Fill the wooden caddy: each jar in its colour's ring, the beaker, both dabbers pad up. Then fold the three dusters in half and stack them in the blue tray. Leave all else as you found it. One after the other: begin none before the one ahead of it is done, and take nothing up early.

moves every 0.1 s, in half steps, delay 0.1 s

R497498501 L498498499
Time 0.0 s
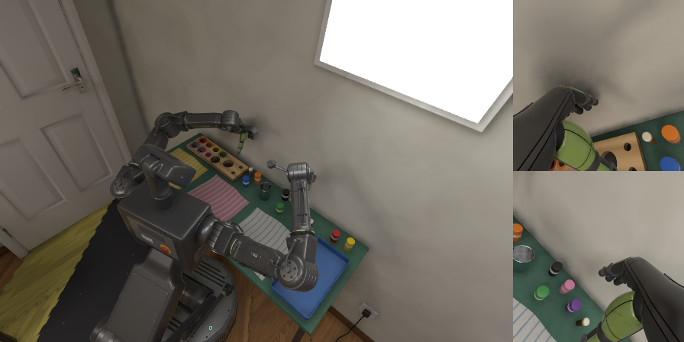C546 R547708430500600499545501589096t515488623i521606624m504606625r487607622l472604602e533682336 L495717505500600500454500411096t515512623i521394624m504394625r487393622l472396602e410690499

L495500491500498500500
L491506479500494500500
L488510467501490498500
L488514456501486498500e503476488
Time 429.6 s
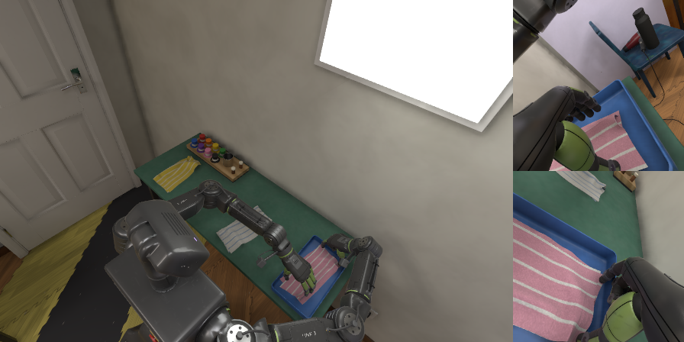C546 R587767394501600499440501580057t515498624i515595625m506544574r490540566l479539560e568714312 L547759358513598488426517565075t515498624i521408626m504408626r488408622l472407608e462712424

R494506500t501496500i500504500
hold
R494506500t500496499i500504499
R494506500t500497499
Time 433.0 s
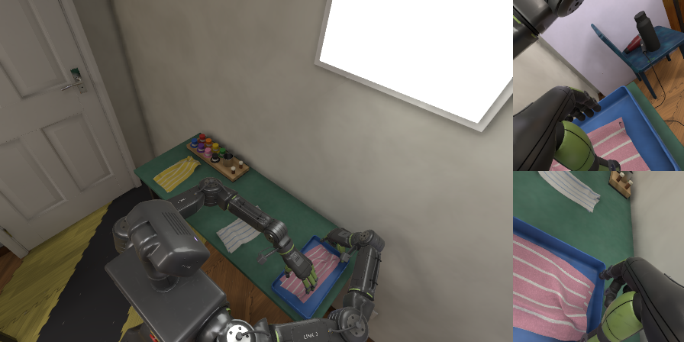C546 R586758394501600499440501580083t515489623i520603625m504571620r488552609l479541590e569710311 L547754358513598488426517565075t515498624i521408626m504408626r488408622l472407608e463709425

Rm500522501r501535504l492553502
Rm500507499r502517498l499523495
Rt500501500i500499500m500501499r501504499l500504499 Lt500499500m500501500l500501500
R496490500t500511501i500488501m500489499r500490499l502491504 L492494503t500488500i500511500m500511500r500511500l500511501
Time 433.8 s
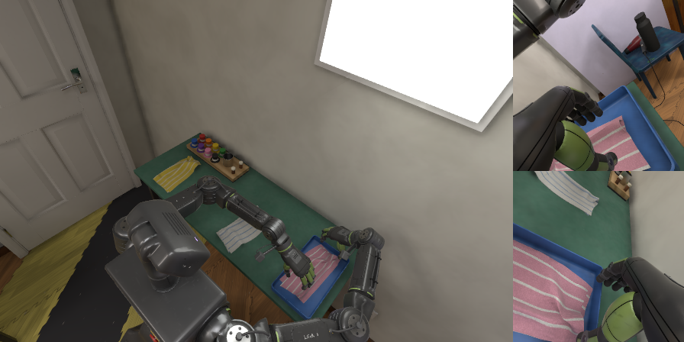C546 R584754395501600499440501580073t515504625i521592626m504592625r488592622l472593608e570708310 L544751360513598488426518565056t515489624i521419626m504418626r488418622l472416609e459708428

R461462520500498500500t500506500i500490500m500495500r500495500l500494500 L461476531502500501500t500498500i500501500m500502500
R448474530500496500500t500504500i500495500m500495500r500496500l500498500 L453480539t500490499i500506499m500504499
R438486539500494500500t500504500i500497500 L445488544503500503500t500503500i500499500m500499500
R431494545500492500500t500504500i500498500m500498500 L440496549504500506500i500498500m500499500
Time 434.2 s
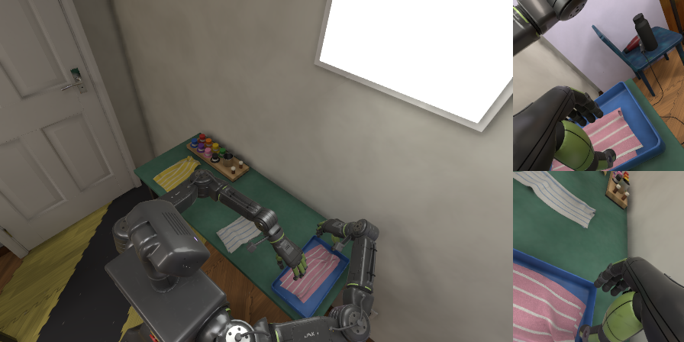C546 R575748400501600499439501579056t515511624i521581625m504582625r488583622l472583609e569707314 L536747368513599489425517565044t515481624i521423625m504422625r488418622l472417609e450706435

R428496548500492500500t501516498i500491499m500495499e488498538 L437498552e438488533
R423496548500494500500t500507500i500496500m500498500e487496540 L436498553503500503500
R423496548502494501500t500497500i500502500m500500501e484502543 L434498553504500506500
R423498548502492501500m500502501e481502546 L434498553504500506500
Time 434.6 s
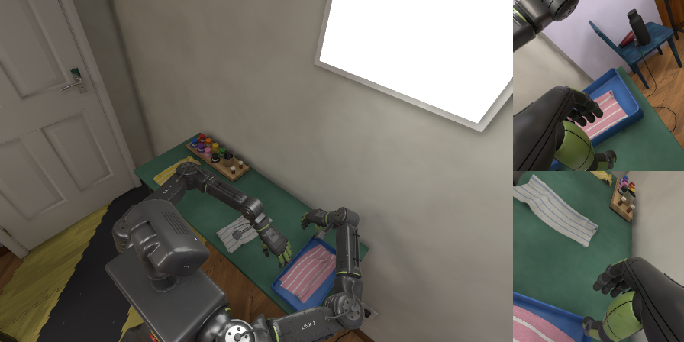C546 R560747411501600499435501576041t516521624i521575625m504579625r488581622l473583609e566707323 L522747379510599492425513565051t515486624i521420625m504420625r488418622l472417609e435703442

R426498547500492500500i500504500 L436498553504500506500
R425496549500494500500 L435498555504502506500
R425496549500494500500 L434498553505502504500
R428496548502492501500 L434500553505500504500
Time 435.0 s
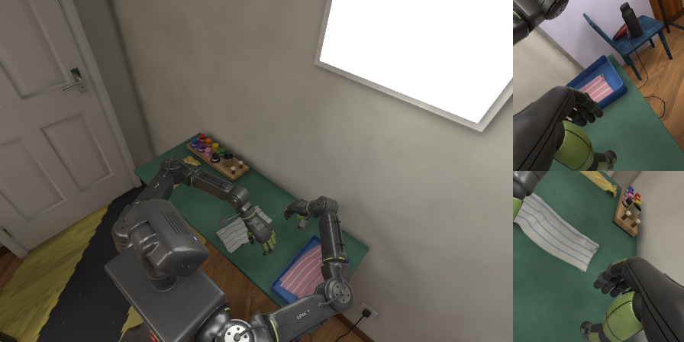C546 R543747422501600499431501572052t515514624i521580625m504580626r488581622l473583609e560707334 L508747392506600495425508566051t515486624i521420625m504420625r488418622l472417609e419702445

R426496547502492501500 L437500552504500506500
R426498547500494500500e461492555 L437498552504500506500
R428498548500494500500e457488556 L437498552505500504500
R431502545502494501500 L440504549505500504500
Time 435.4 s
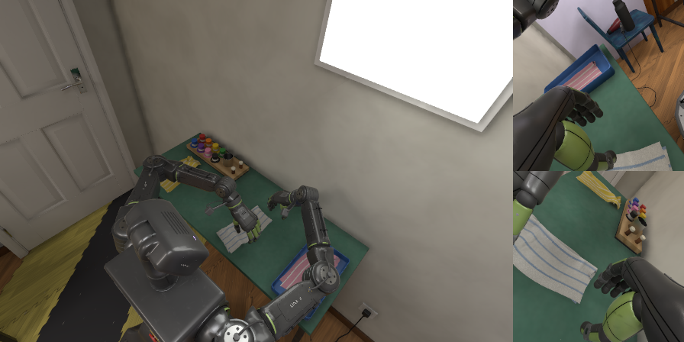C546 R525747434501600499426501568052t515514624i521580625m504580626r488581622l473583609e552706346 L492747405503600498425503566051t515486624i521420625m504420625r488418622l472417609e402701445

R438508539502494501500 L447512543
R449516533 L454518537501500503500
R460520529 L462520529
R467520523 L470518524
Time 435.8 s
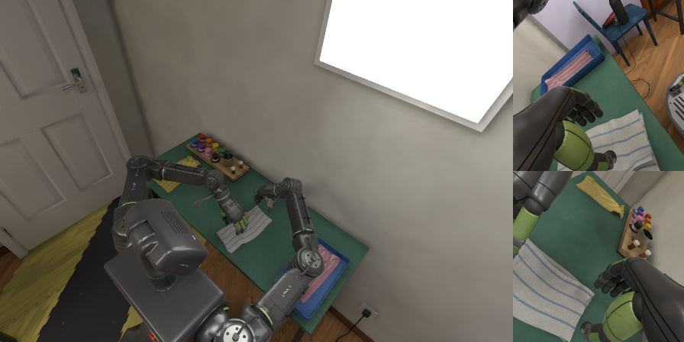C546 R514750441500600499424501566052t515514624i521580625m504580626r488581622l473583609e543707354 L482750413501600499425501566051t515486624i521420625m504420625r488418622l472417609e391702443

R471518518e474500521 L475516518e473496491
R477514512e481490518 L481514514
R485508509 L485508509
R491504505 L491504505
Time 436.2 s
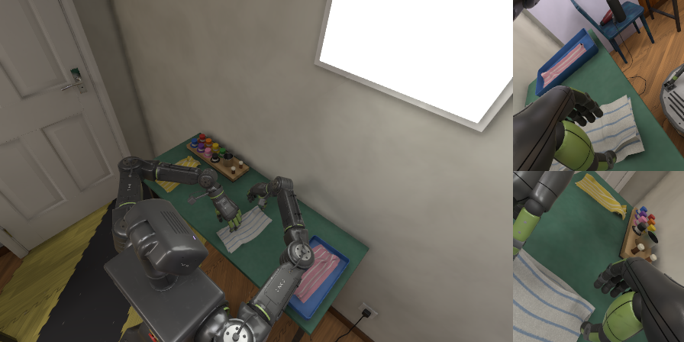C546 R509754445500600499424501565052t515514624i521580625m504580626r488581622l473583609e538706358 L477754417501600499425501566051t515486624i521420625m504420625r488418622l472417609e386702441

hold
hold
hold
hold
hold
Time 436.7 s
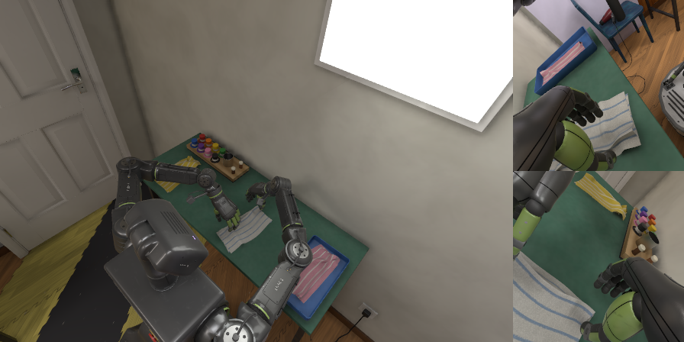C546 R508754446500600500425501566052t515514624i521580625m504580626r488581622l473583609e538706358 L476754418501600499425501566051t515486624i521420625m504420625r488418622l472417609e385702441

R502496494 L502498496
hold
L502498496
hold
hold
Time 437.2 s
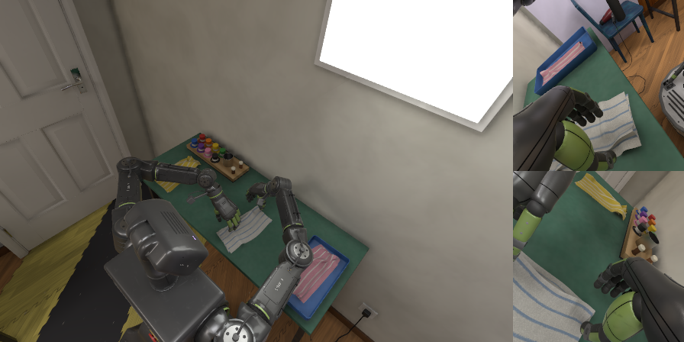C546 R508754446500600500424500566052t515514624i521580625m504580626r488581622l473583609e538706358 L477754418501600499425501566051t515486624i521420625m504420625r488418622l472417609e386702441

R498504499498502499500t500505500i500493500m500494500r500493500l500494500 L501502498500502500500t500495500i500505500m500505500r500505500l500504500
R497508501499504497500i500490500r500489500l500490500e493494506 L498508499499504497500
R497512501499506497500t500505500i500495500m500494500r500495500l500496500e496490505 L497512501499504497500t500495500i500505500m500505500r500505500
R497512503499506497500t500504500i500496500m500494500r500495500l500496500e493490506 L497514501499504497500t500496500i500505500m500505500r500505500l500504500
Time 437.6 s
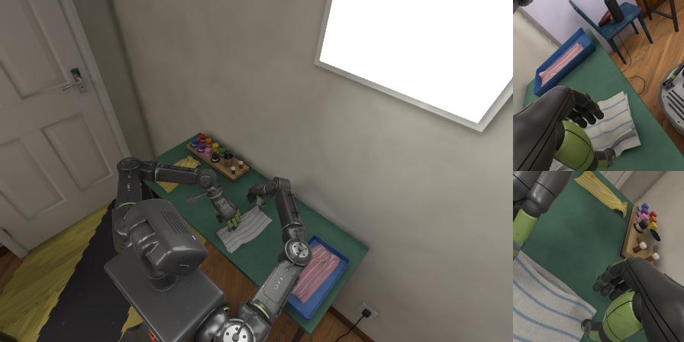C546 R508756447502600499426502568040t515518624i521572625m504574626r488573622l472575609e538705358 L476756418502600499426502567042t515482624i521425625m504425625r488423622l472421609e385703441

R497514503497506497500t500504500i500498500 L497516501497506497500t500497500r500505500
R497514503497506497500t500504500l500497500 L497516501497506497500i500502500m500501500l500504500
R498514504499506497500t500502500i500498500 L499516502499506497500t501486497i500507498m500503499
R497516503499506497500t500511498i500493499m500497499 L499516502499504497500t500496500i500503500m500501500
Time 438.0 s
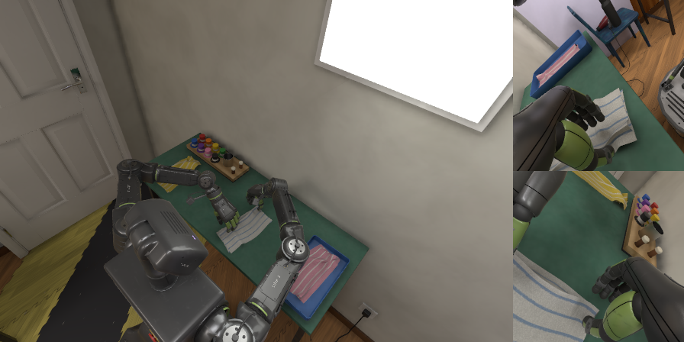C546 R507760448504600497429505571033t515522624i521570625m504570626r488570622l472573609e536705360 L476760419504600497429505570032t515476624i521430625m504428625r488428622l472426609e385705440

R497518501499506497500t500503499i500498499m500499499 L500518500499504497500t501487497i500508499m500505499
R498518499499504497500t500499500i500502500m500501500 L498518499t499507502i500496501m500499501
R501516498 L499514497
R501514498 L499512497t499509502
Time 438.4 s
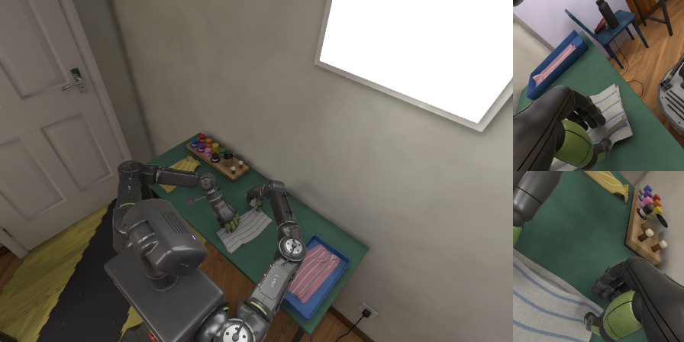C546 R507764448506600495432507573031t515524624i521570625m504570625r488570622l472573609e534707361 L476764419505600496430507572032t515476624i521429625m504429625r488428622l472426609e385706440

R499510497 L501508498m500499500
R499506497 L501506498
hold
hold
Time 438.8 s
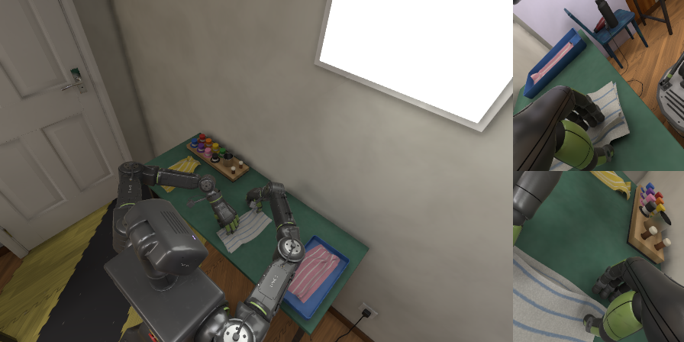C546 R507766449506600496432507573032t515524624i521570625m504570625r488570622l472573609e533708361 L476766419505600496430507572034t515478625i521428625m504428625r488428622l472426610e385707440

R499498497
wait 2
R502500496 L501500498
R502502496 L501502498
R502502496 L502504496
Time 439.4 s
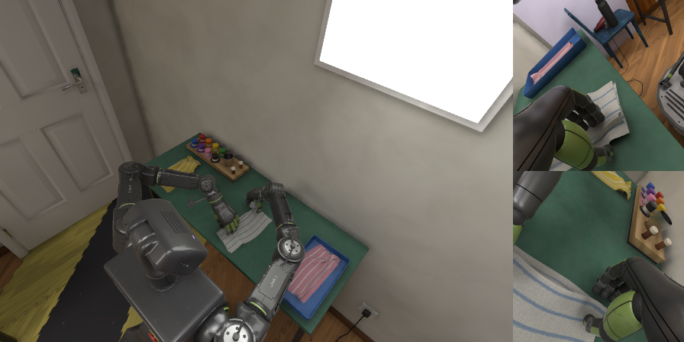C546 R507767448506600496432507573032t515524624i521570625m504570625r488570622l472573609e533708361 L476766419505600496430507572034t515478625i521428625m504428625r488428622l472426610e385707440

R499502497 L500504496
R499502497 L499504497
R500502496
R502504496 L501502498
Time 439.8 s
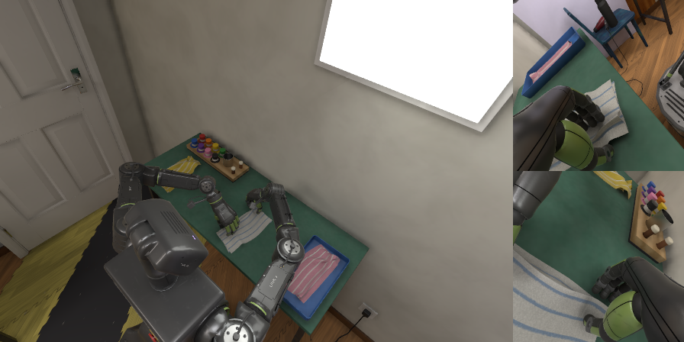C546 R507768448505600496432507573032t515524624i521570625m504570625r488570622l472573609e533709361 L476767419505600496430507572034t515478625i521428625m504428625r488428622l472426610e385708440

R502504496
R502504496
L501504498
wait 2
Rt500504500i500496500m500495500r500494500l500495500 Lt500494500i500505500m500505500r500506500l500505500
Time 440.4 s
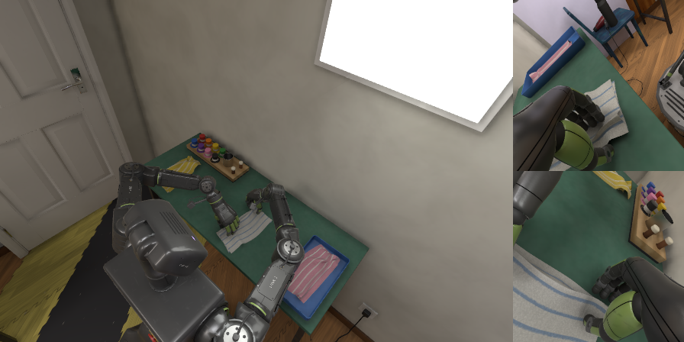C546 R507768448505600496432506573032t515524624i521570625m504570625r488570622l472573609e533709361 L476767419505600496430506572034t515478625i521428625m504428625r488428622l472426610e386708440

L499502497501500503500
R502504496i500496500m500495500r500494500l500495500 L500502496i500505500m500505500r500506500l500505500
Rt500503500i500495500m500495500r500494500l500494500 L502502494501500503500t500494500i500505500m500505500r500506500l500505500
Rt500503500m500495500r500494500l500494500 Lt500493499i500505500m500505500r500506500l500506500
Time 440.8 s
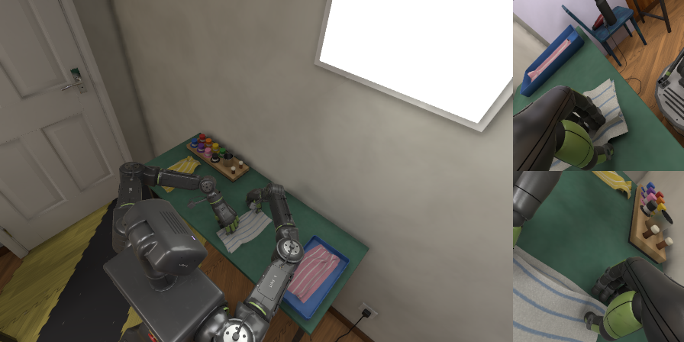C546 R507768449505600496432506573024t516528624i521568625m504564625r488563622l472566609e533709361 L476767420503600498430504571027t515476625i521434625m504434625r488436622l472432610e386708440

Ri500495500m500495500r500494500l500494500 Lt500492499i500505500m500505500r500506500l500506500
Rt499503501i500494500m500495500r500494500l500494500 Lt500491499i500505500m500505500r500506500l501506500
Rt499503501i500493500m500495500r500494500l500494500 Li500505500m500505500r500506500l501506500
R505506493498500499500t500504500i500492499m500495500r500494500l501494500 Lt500493500i500505500m500506500r500506499l500506500
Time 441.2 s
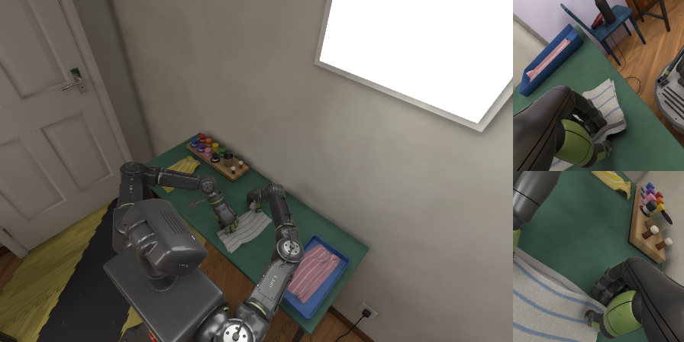C546 R507767449505600496432506573016t515531625i521566627m504558626r488555622l472558610e533709361 L476768419503600498430504572015t515471625i521440626m504441626r488443622l473440610e387708441

R505506493t500506500i500490499m500494500r500494499l501494500 Lt500493500i500506500m500506500r500506499l500506500
Rt500507500i500490499m500494500r500494499l500494500 L500504496t500492500i500506500m500506500r500506500l500506500
R502504494t500506500i500491499m500494500l500494500 Lt500490499i500506500m500506500l500506500
Rt500507499i500490498m500493499 Lt500488498i500506499m500506499r500504500l500506499
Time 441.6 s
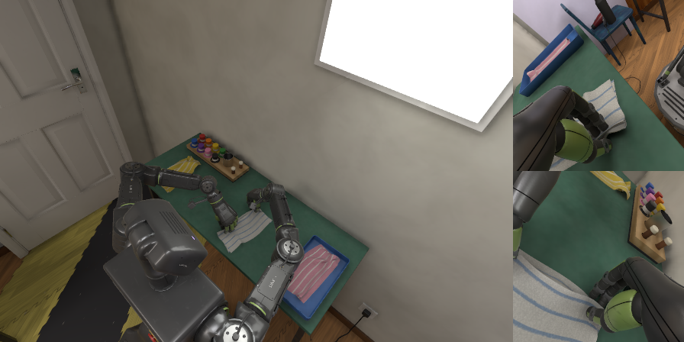C546 R507768449504600496432506573005t515536625i522558626m504553627r488548621l472551610e533709361 L476767419503600498430504571007t515469626i521447626m504448626r488450622l472447610e387707441

Rt500509499i499491499 Lt500487498i500507498m500506499
Rt500506499 Lt500486498
Rt500504499i500493499m500496498 Lt500488497i500502499m500502499
Rt500513496i500493498m501493497 Lt501477493i499508497m500505497
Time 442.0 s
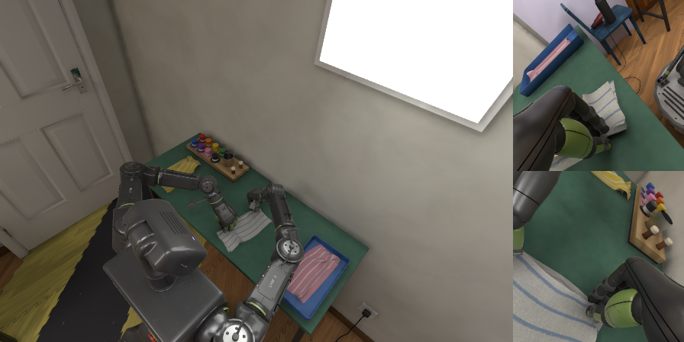C546 R507767449505600496432506573000t515536626i522551626m503552627r488547621l472548610e533709361 L476767419503600498430503572003t515468627i521450625m504451626r488453622l472451609e387707441

Rt501524491i499489495m501490495 Lt503466487i498514494m501508496
Rt503533486i498484493m501488494 Lt504461483i498517492m501510495
R505504493 L502504496t504464485i498516493m501509495
R505502493t503529487i500484493 L499502497t505468487i499515494m501508496
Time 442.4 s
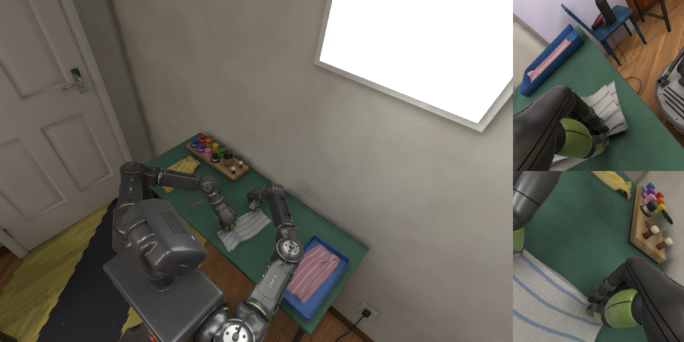C546 R507767448505600496432506573000t514539625i517553626m502552627r488547621l472548610e533709361 L477767419503600498430504572000t514463626i521451625m503452625r488453622l472451609e387708441

R506500496t504528488i503484494 L496500498t505470487
R503498497 L496500498t504470488
R503494497t502525489i495487494 L495498496
R503492497i500485494 L495496496i496513494
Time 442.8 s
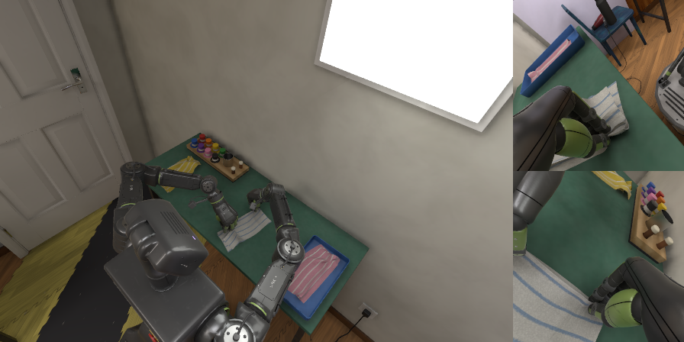C546 R507767448505600495432507573000t514541625i519553626m502551627r488547621l472548610e533709361 L476767419503600497430504572000t514463626i523452625m504451626r488453622l472451609e387707441

R503492499t504525490 L497494497t503471488
R501490498t503524490m502491495 L499492497i495511495
R501488498 L499490497
R502488496 L499488497t505472489
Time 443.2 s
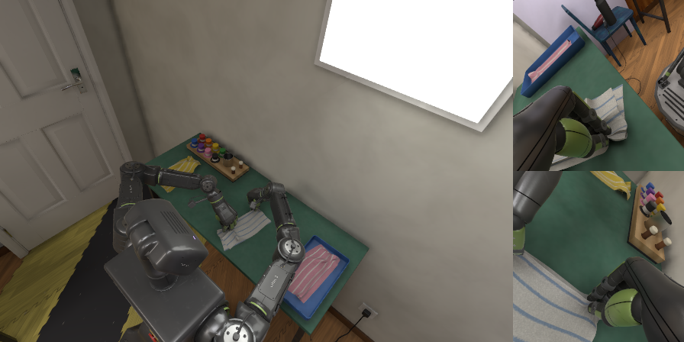C546 R507766448505600495432507573000t515542625i522553627m503550627r488547621l472548610e533708361 L476766419503600497430504572000t511462625i519452625m504451626r488453622l472451609e386707440

R502488496 L499488497i501512495
R501488498 L499486497
R501486498 L500486496
R499484497 L500486496
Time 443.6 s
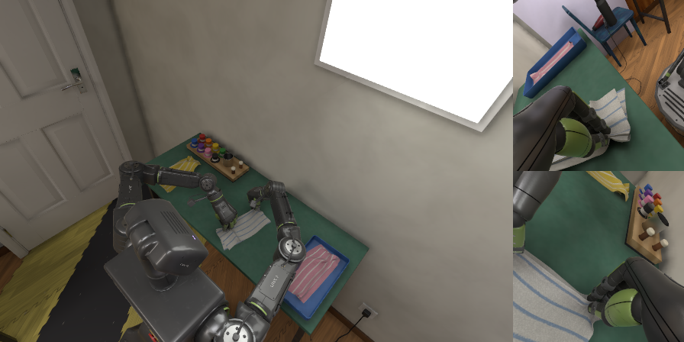C546 R507763448505600495432507573000t515542625i522553627m503550627r488547621l472548610e534707361 L476763419503600497430504572000t512461625i524453625m504450627r488453622l472451609e386706441

R500484496 L499484497
R502484496 L499484497
R501482498 L502484496
R501482498 L502484496
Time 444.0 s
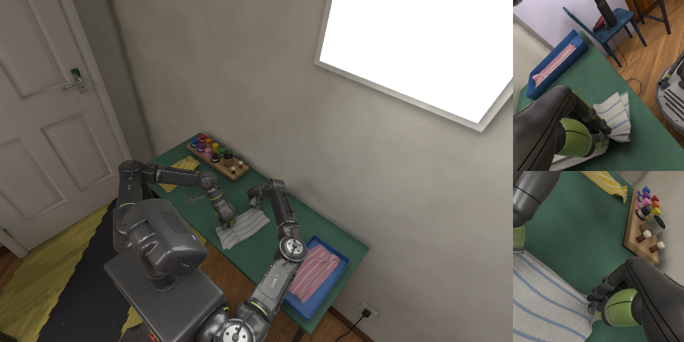C546 R507760448505600495432507573000t515542625i522553627m503550627r488547621l472548610e534705360 L476760419503600497430504572000t512461625i524453625m504450627r488453622l472451609e386705441

L499488497
R502494496
hold
hold
L502498496
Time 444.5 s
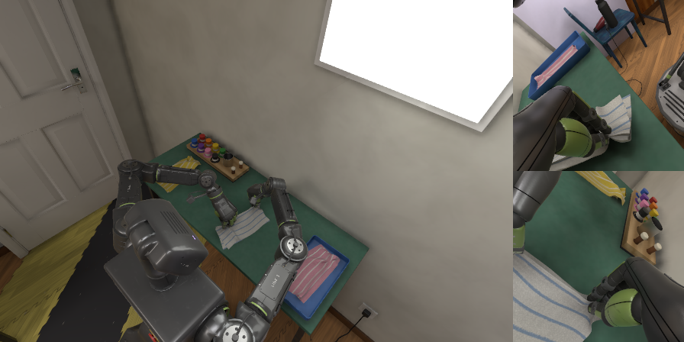C546 R507759448505600495432507573000t515542625i522553627m503550627r488547621l472548610e535705360 L476759419503600497430504572000t512461625i524453625m504450627r488453622l472451609e386705441

R502494496 L502492496
R502488494 L502488494
R502482494 L505484493
R502480494 L505482493
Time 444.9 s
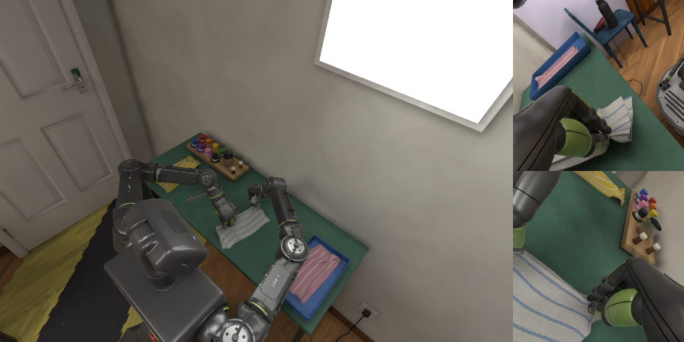C546 R508757448505600495432507573000t515542625i522553627m503550627r488547621l472548610e536704360 L477757419503600497430504572000t512461625i524453625m504450627r488453622l472451609e386704441

R505478493 L505478493
R505478493 L505476493
R505476493 L506476492
R506474492 L508474492
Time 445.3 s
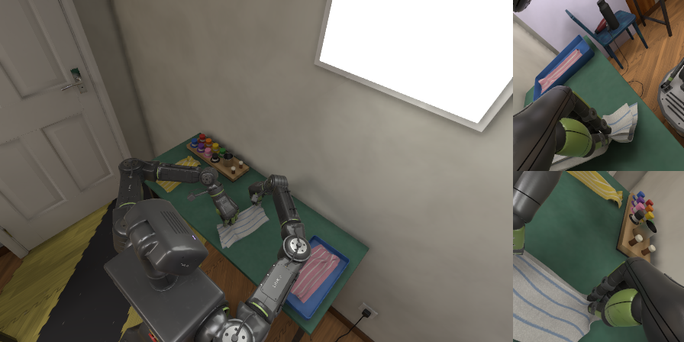C546 R509753447505600495432507573000t515542625i522553627m503550627r488547621l472548610e537702359 L478753418503600497430504572000t513461625i524453625m504450627r488453622l472451609e387703441

R507470490 L510470491
R508470490 L511468489500498500500
R508468490502498501500e509484493 L512470488500496500500
R511468489501496503500e509480495 L514468488500496500500
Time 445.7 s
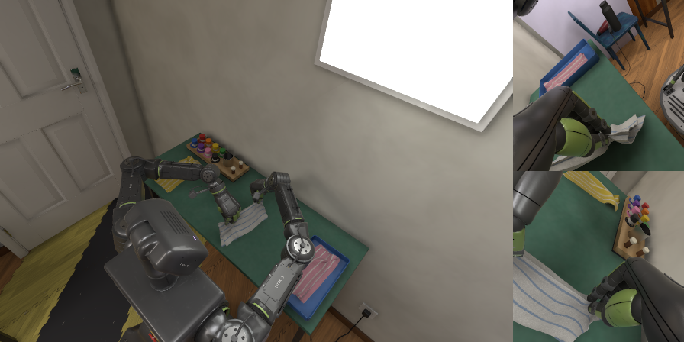C546 R510747446505600496431506573000t515542625i522553627m503550627r488547621l472548610e540699358 L480746416503600497429504571000t513461625i524453625m504450627r488453622l472451609e389702442

R514466488501494503500 L516466487500494500500
R516464487501494503500 L518466484500494500500e519480506
R517464485503494503500 L520466483500494500500e519484506
R518466484 L521466481500494500500e524488506
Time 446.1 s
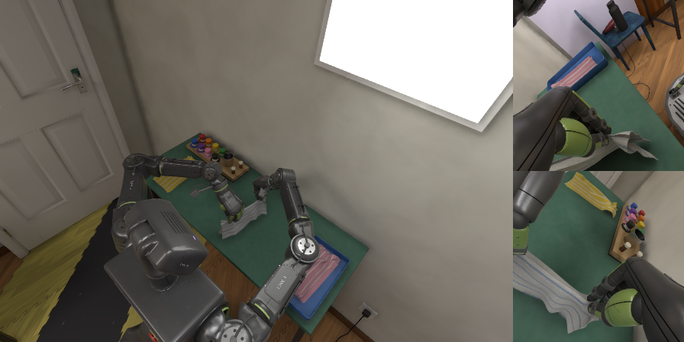C546 R514739443503600498428504569000t515542625i522553627m503550627r488547621l472548610e543695356 L485738413503600497426504567000t513461625i524453625m504450627r488453622l472451609e393698444

R520470483502496501500 L524472480
R526476480 L525478478500498500500
R527478477 L527480477
R528480475 L530482476
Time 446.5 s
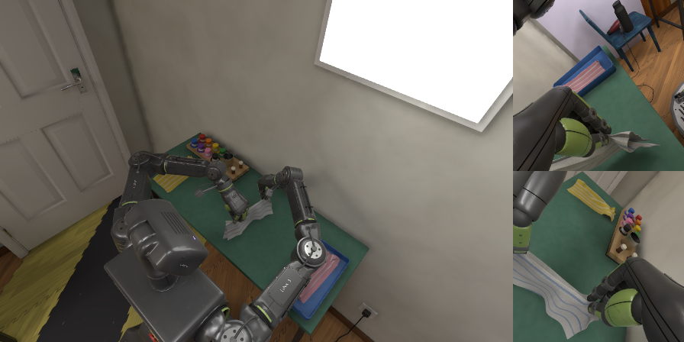C546 R520734439503600498427503568000t515542625i522553627m503550627r488547621l472548610e547694352 L491734409503600497425504566000t513461625i524453625m504450627r488453622l472451609e400696445

R527482477 L531482474
R527482477 L529482473
R528484475 L529484473
R528486475 L529486473
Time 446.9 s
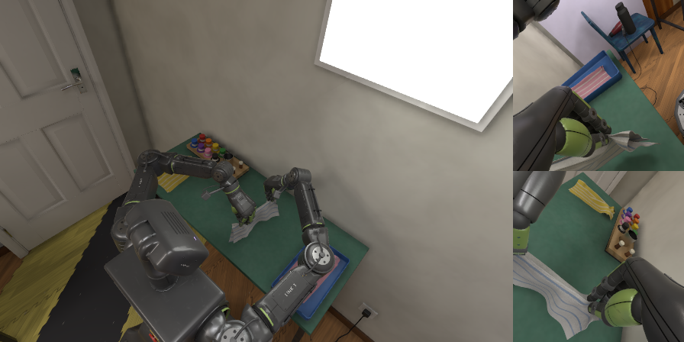C546 R525731435503600498427503568000t515542625i522553627m503550627r488547621l472548610e551693348 L496731404503600498425504566000t513461625i524453625m504450627r488453622l472451609e408695446

R528488475 L528488475
R525492476 L528492475
R525494478 L525496476e532492501
R523496477 L525496478e531490498
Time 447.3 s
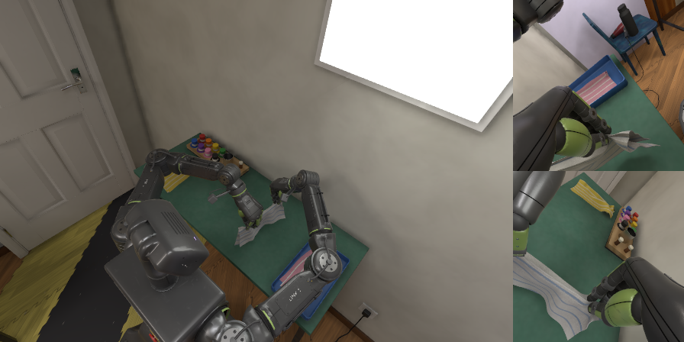C546 R531730431503600498427503568000t515542625i522553627m503550627r488547621l472548610e555693343 L502730399503600498425504566000t513461625i524453625m504450627r488453622l472451609e416694446

R521496481 L522496479
R519498482 L519496480
R516496483 L518496484500500500500
R518496484e507492488 L518496484
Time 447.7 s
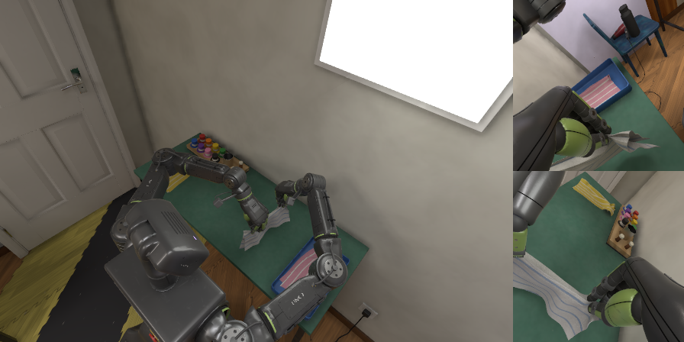C546 R535729427503600498427503568000t515542625i522553627m503550627r488547621l472548610e558693340 L507729396503600498425504566000t513461625i524453625m504450627r488453622l472451609e421692445

R515496485e508494492 L515496485
R512496488 L512498488
R506496492 L506498492
hold
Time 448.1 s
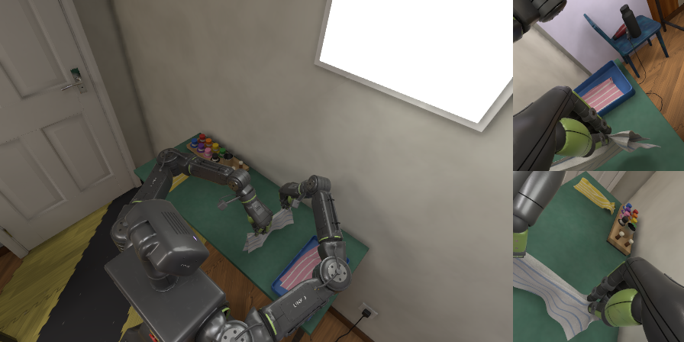C546 R538729425503600498427503568000t515542625i522553627m503550627r488547621l472548610e559692338 L510729393503600498425504566000t513461625i524453625m504450627r488453622l472451609e425692445

hold
R498498499
L499498497
hold
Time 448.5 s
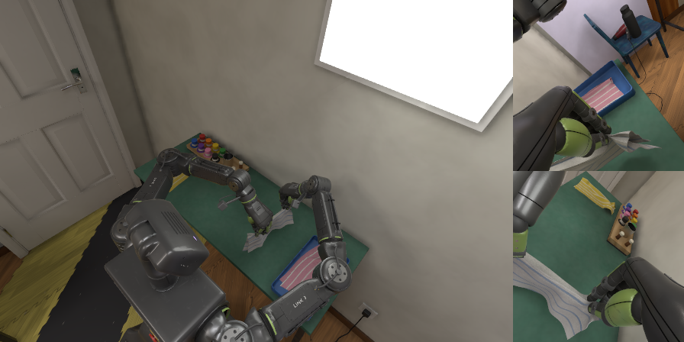C546 R538729425503600498427503568000t515542625i522553627m503550627r488547621l472548610e559692338 L510729393503600498425504566000t513461625i524453625m504450627r488453622l472451609e425692445

hold
R498498499
hold
hold
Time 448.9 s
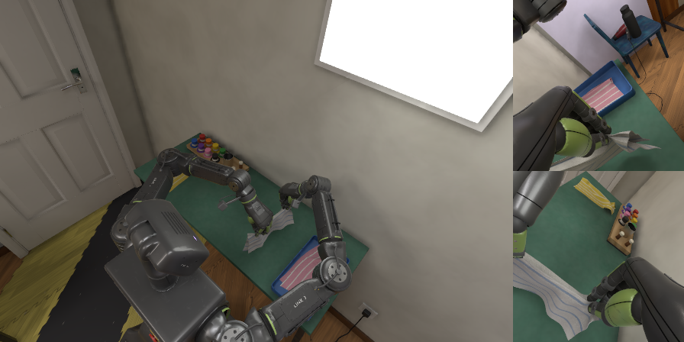C546 R538729425503600498427503568000t515542625i522553627m503550627r488547621l472548610e559692338 L510729393503600498425504566000t513461625i524453625m504450627r488453622l472451609e425692445

hold
hold
hold
hold
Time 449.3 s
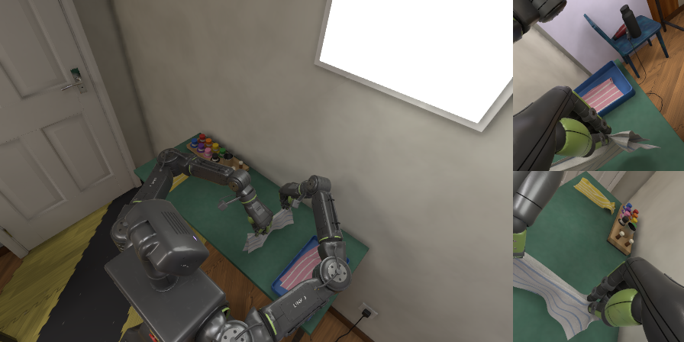C546 R538729425503600498427503568000t515542625i522553627m503550627r488547621l472548610e559692338 L510729393503600498425504566000t513461625i524453625m504450627r488453622l472451609e425692445

hold
hold
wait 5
R505498493 L505498493
R512498488 L511498489
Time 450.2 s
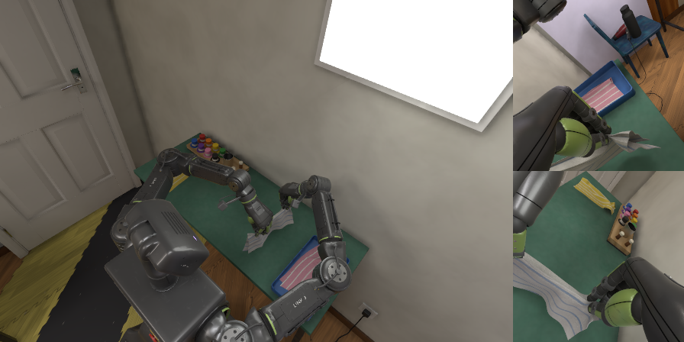C546 R538729425503600498427503568000t515542625i522553627m503550627r488547621l472548610e560692337 L510729393503600498425504566000t513461625i524453625m504450627r488453622l472451609e426692444

R515498485 L515498485
R516498483 L516498483
R516498483 L516498483
R519498482 L519498482502500501500
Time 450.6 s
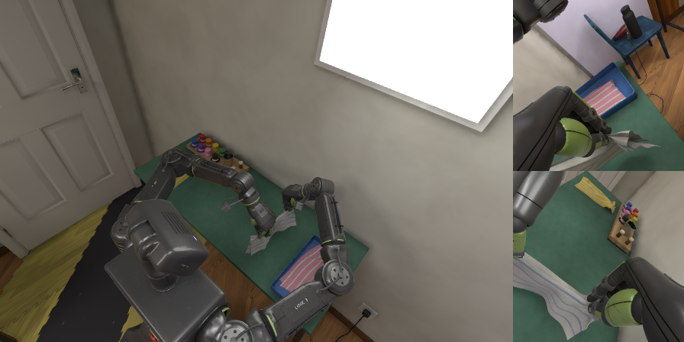C546 R541729422503600498427503568000t515542625i522553627m503550627r488547621l472548610e561693334 L513729391503600498425504566000t513461625i524453625m504450627r488453622l472451609e430692444

R521498481 L519498480
R522498479502498501500 L522498479
R523496477 L525498478
R525498476 L525498476e531488489
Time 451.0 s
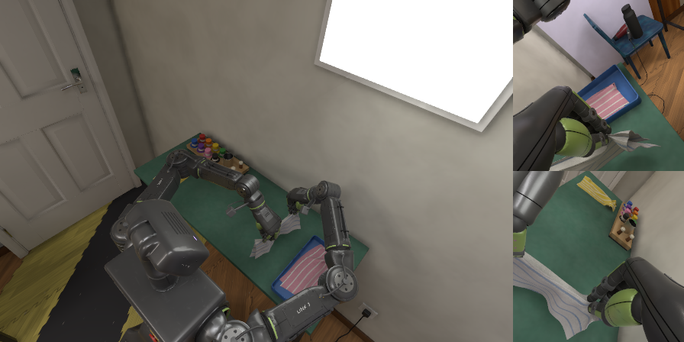C546 R546729418502600499427502568000t515542625i522553627m503550627r488547621l472548610e564694330 L518729387502600498425503566000t513461625i524453625m504450627r488453622l472451609e437691442

R528498475 L526496474e534486486
R527498472e510496481 L526496474500498500500e534496486
R530498471499498502500 L529498473e540500482
R531496472 L530498471500500500500
